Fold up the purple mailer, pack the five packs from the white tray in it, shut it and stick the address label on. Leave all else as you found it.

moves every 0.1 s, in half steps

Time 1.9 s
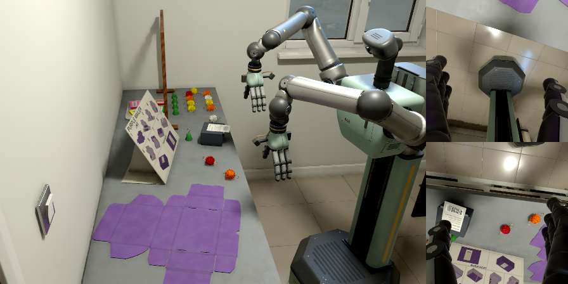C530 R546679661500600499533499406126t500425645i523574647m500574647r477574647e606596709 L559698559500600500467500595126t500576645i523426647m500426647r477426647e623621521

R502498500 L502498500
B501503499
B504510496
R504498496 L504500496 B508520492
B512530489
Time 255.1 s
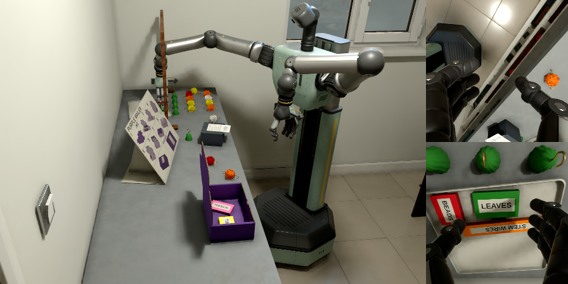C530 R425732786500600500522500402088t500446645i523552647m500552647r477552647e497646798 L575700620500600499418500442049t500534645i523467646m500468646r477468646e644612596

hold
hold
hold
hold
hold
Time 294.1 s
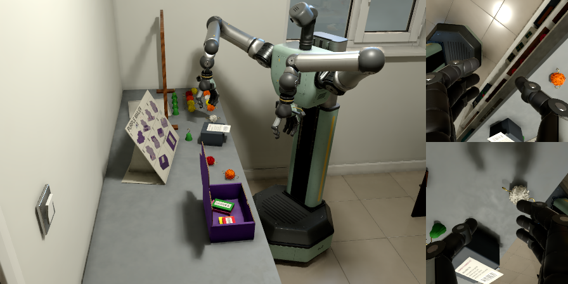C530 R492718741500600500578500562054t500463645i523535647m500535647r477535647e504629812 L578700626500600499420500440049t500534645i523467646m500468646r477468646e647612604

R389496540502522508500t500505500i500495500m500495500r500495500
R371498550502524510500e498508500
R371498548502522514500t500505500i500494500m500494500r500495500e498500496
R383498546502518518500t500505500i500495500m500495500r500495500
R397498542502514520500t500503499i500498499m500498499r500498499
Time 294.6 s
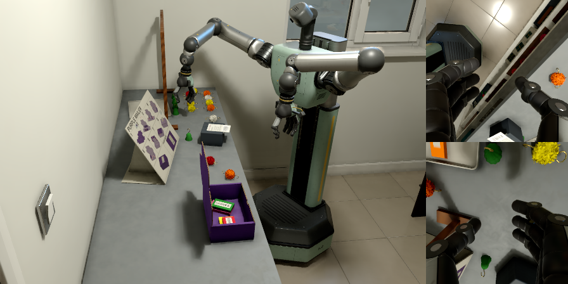C530 R458717753488599502588510546041t500469645i523528647m500528647r477529647e504631813 L578700626500600499420500440049t500534645i523467646m500468646r477468646e647612604

R413498538502512520500t500508498i500496499m500496499r500496499
R425500535502510518500t500503500i500499500m500499500r500498500
R433504529502508516500t500504500i500497500m500497500r500498500
R438506527500506514500t500499500i500500501m500500501r500500501e492520498
R440512525500506514500t500499500e490530500
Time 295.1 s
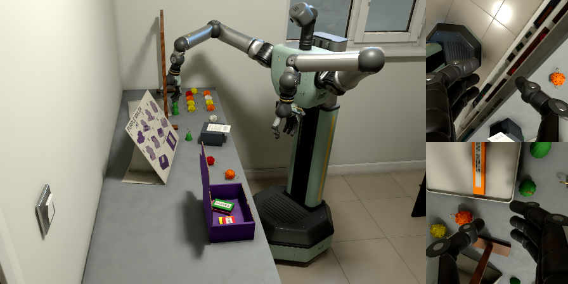C530 R438719761475597503589522539035t500473644i523526647m500526647r477526647e503635814 L578700626500600499420500440049t500534645i523467646m500468646r477468646e647612604

R442518525500506512500i500501500m500501500e486532494
R444522527500506506500e484526486
R447528529500506502500e484518480
R451534535498508496500e482516474
R457534539496508488500e479520466
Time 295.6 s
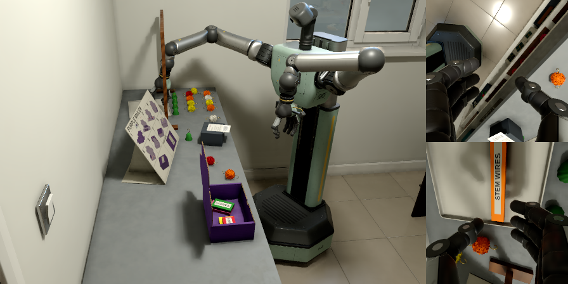C530 R423726768474596504591523534036t500472644i523526647m500526647r477527647e499641810 L578700626500600499420500440049t500534645i523467646m500468646r477468646e647612604

R469526539496506482500e477518458
R481522538496506480500e475516450
R487518534496506478500
R489516534496506478500
R487514532496506480500
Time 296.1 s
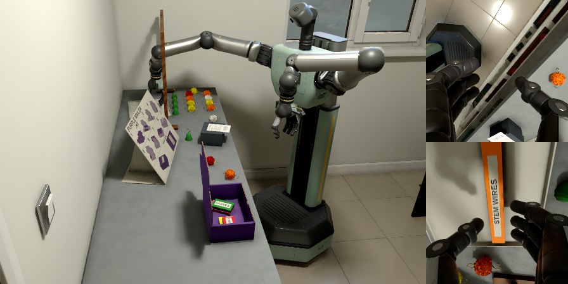C530 R417733779495600501596504527036t500472644i523526647m500526647r477527647e492646796 L578700626500600499420500440049t500534645i523467646m500468646r477468646e647612604

R492508522496504486500
R496500506498502496500
hold
hold
hold
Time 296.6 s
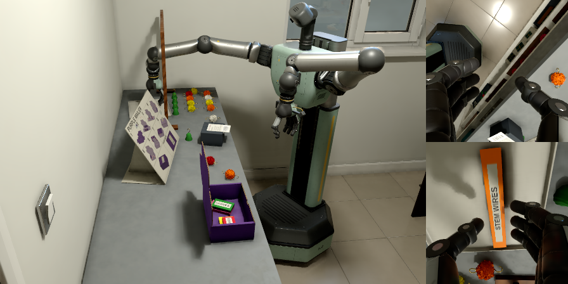C530 R415733781499600500597501526036t500472644i523526647m500526647r477527647e490649786 L578700626500600499420500440049t500534645i523467646m500468646r477468646e647612604

hold
R504498498
R506500498
R506498498
hold
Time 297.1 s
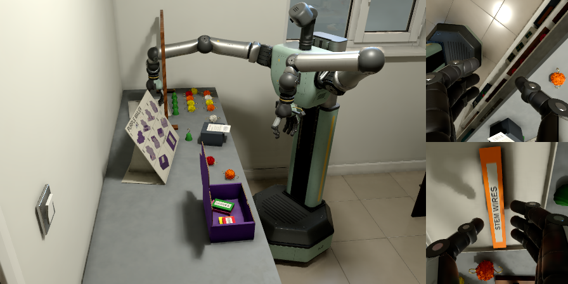C530 R416734781499600500597501526036t500472644i523526647m500526647r477527647e490649787 L578700626501600499420500440049t500534645i523467646m500468646r477468646e647612604

hold
R506510482
R507520466500498498500
R506514474
hold
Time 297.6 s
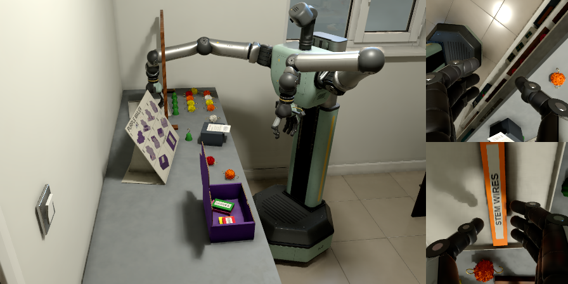C530 R416737776500600500596500527036t500472644i523526647m500526647r477527647e489651784 L577700626501600499420500440049t500534645i523467646m500468646r477468646e647612604

hold
hold
R504498500
hold
R504506498
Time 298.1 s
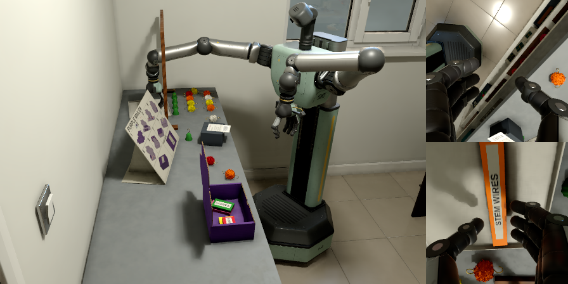C530 R416737776500600500596500527036t500472644i523526647m500526647r477527647e489651784 L578700626500600499420500440049t500534645i523467646m500468646r477468646e647612604

R504522500
R504530502
R504524500
R504514500
hold
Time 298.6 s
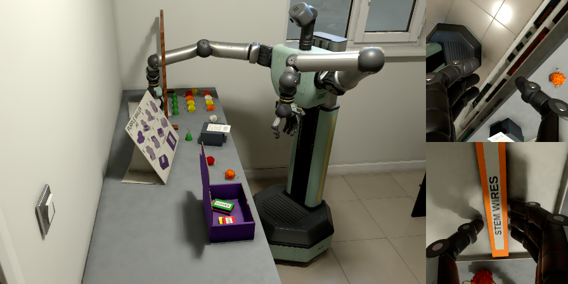C530 R416743776500600500596500527036t500472644i523526647m500526647r477527647e489654784 L578700626500600499420500440049t500534645i523467646m500468646r477468646e647612604

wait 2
R502500500t500501501i500498500m500498500r500498500
Rt500504501i500495500m500495500r500494500
hold
Rt500505500i500495500m500495500r500494500
Rt500506500i500495500m500495500r500494500
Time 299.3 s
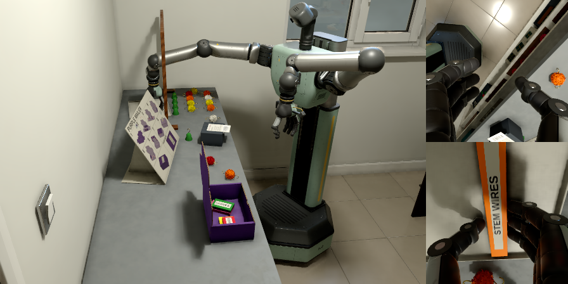C530 R416743776500600500596500527029t500475645i523522647m500522647r477521647e489654784 L578700626500600499420500440049t500534645i523467646m500468646r477468646e647612604

Rt500506500i500495500m500495500r500494500
Rt500501500i500495500m500495500r500494500
Rt500502499i500499500m500499500r500498499
Rt500508497i500498499m500498499r500497498
Rt500513496i500496498m500496498r500495498
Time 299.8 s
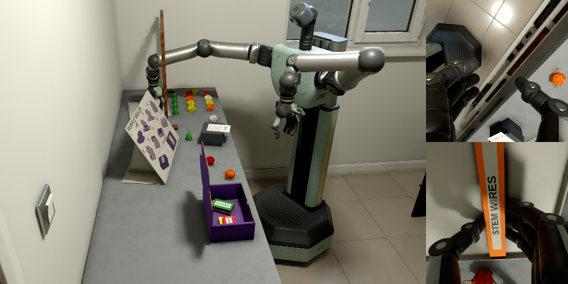C530 R416743776500600500596500527025t500476645i523519647m500519647r477518647e489654784 L578700626500600499420500440049t500534645i523467646m500468646r477468646e647612604

Rt500516495i500494498m500494498r500493498
R506498500r500493498
R506492500
R504480500t500513496i500493498m500494498
R504468500
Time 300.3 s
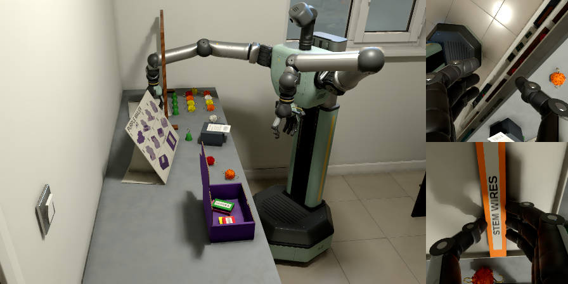C530 R416741776500600500596500527023t500478645i523519647m500519647r477518647e489653784 L577700626501600499420500440049t500534645i523467646m500468646r477468646e647612604

R504460500
R506458500
R506466498
R504480500
R504490500
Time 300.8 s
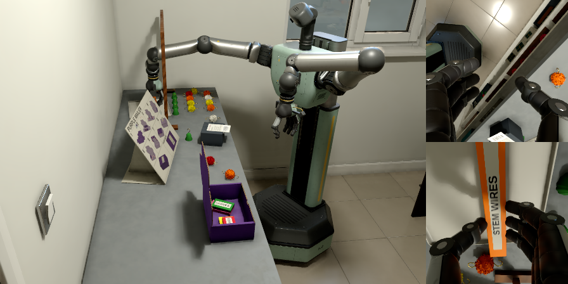C530 R416733776500600500596500527023t500478645i523519647m500519647r477518647e489649784 L578700626500600499420500440049t500534645i523467646m500468646r477468646e647612604

hold
hold
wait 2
R524488488498500504500
R544474477498500510500
R554462473496500514500
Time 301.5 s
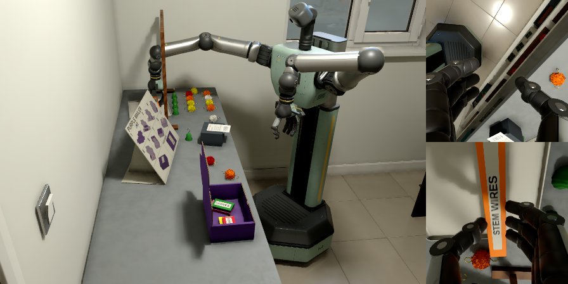C530 R420731773497600499596503527023t500478645i523519647m500519647r477518647e492646796 L577700626501600499420500440049t500534645i523467646m500468646r477468646e647612604

R559462471494500514500
R559466467494500514500
R557468467496502512500
R559468467496502512500
R559470467496500510500
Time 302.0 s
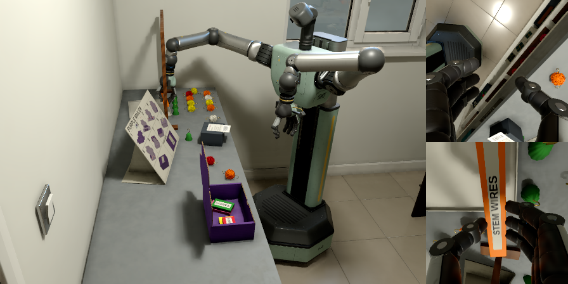C530 R436722765484599495595517525023t500478645i523519647m500519647r477518647e502646817 L578700626501600499420500440049t500534645i523467646m500468646r477468646e647612604

R559476467498502506500
R559482461502504500500
R559486457504504496500e494474484
R559490457504504494500e492466478
R565490455504506492500e490468474
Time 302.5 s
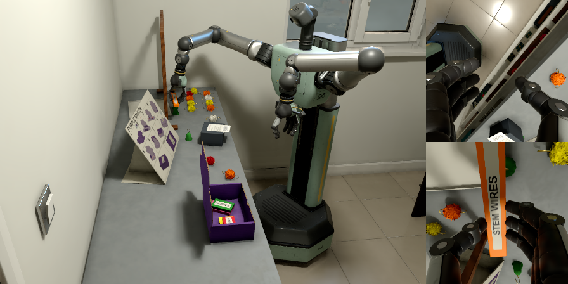C530 R449719756482598496596518523023t500478645i523519647m500519647r477518647e503643818 L577700626501600499420500440049t500534645i523467646m500468646r477468646e647612604

R571494453504510488500e487470466
R585496442504518486500e485458454
R601498426502524484500e485446440
R604500410500526482500e483444428
R590500402496524484500e481460424
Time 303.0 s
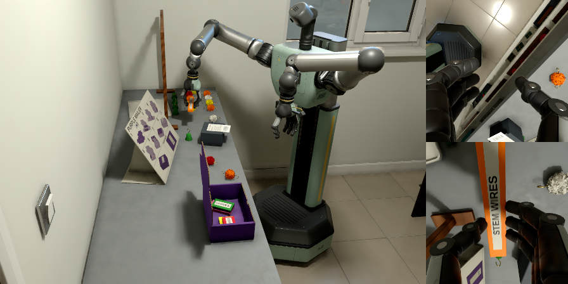C530 R475718738495600502600505505023t500478645i523519647m500519647r477518647e499631805 L578700626501600499420500440049t500534645i523467646m500468646r477468646e647612604

R559498427496514488500e487478444
R527498468496506494500e494496476
R504498494
hold
hold
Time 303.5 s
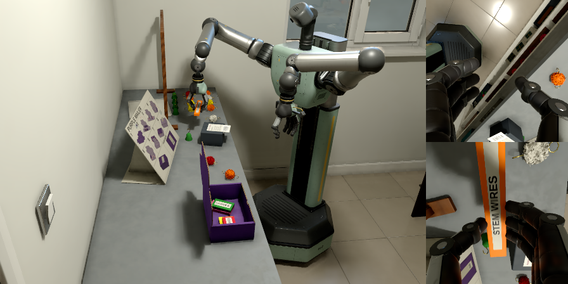C530 R482718728500600500600500498023t500478645i523519647m500519647r477518647e498628798 L578700626500600499420500440049t500534645i523467646m500468646r477468646e647612604

hold
hold
R500498500
hold
hold
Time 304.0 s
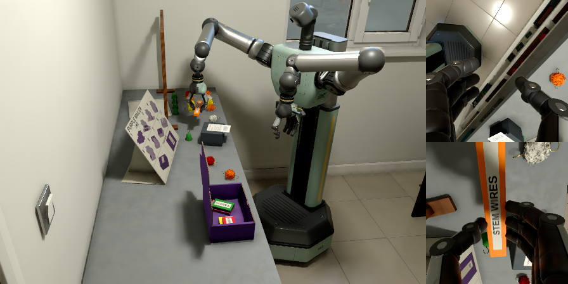C530 R482718728500600500600500498023t500478645i523519647m500519647r477518647e498628798 L578700626500600499420500440049t500534645i523467646m500468646r477468646e647612604

hold
B500502499
B501507497
B503513495
B504519492
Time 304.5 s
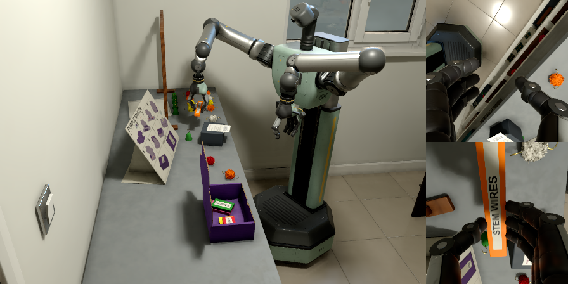C530 R483718727500600500600500497023t500478645i523519647m500519647r477518647e500628796 L578700623500600499419500441049t500534645i523467646m500468646r477468646e647612601

B505526490
B506533487
B508537485
B509543482
B510548481
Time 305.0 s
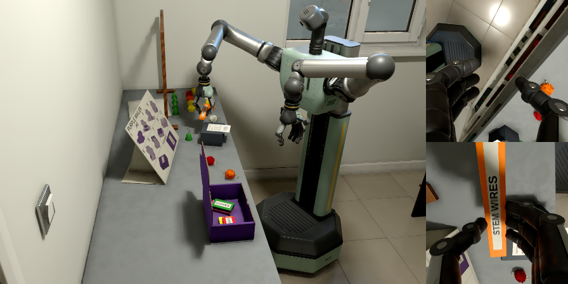C530 R491718716500600500600500491023t500478645i523519647m500519647r477518647e511628786 L580700608500600499416500445049t500534645i523467646m500468646r477468646e648612584

B510552479
B511556477
B513560476
B514563475
B514566473
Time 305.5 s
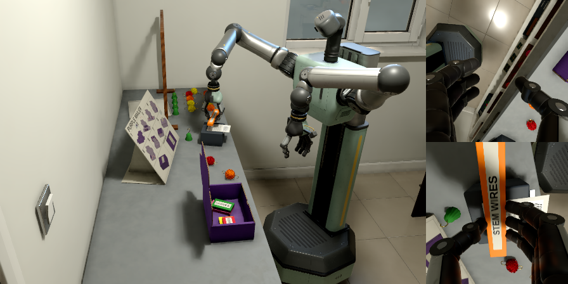C530 R504718698500600500598500482023t500478645i523519647m500519647r477518647e528628767 L582700582500600499412500453049t500534645i523467646m500468646r477468646e648612553

B514568472
B515570472
B515571471
B515571471
B516572471
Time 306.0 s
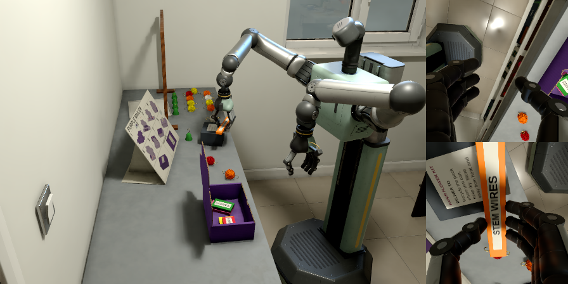C530 R516718675500600500596500472023t500478645i523519647m500519647r477518647e548628741 L582700551500600499407500463049t500534645i523467646m500468646r477468646e643612516

B516572471
B515571471
B514569472
B514566473
B514564474
